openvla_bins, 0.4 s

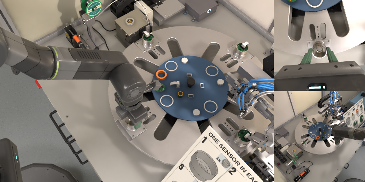R -15 94 920, 3 51 86, 58 69 -43, 46. Base. Camera 877, -3 -51 -86

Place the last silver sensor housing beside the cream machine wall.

128 129 129 129 129 127 132 128 128 128
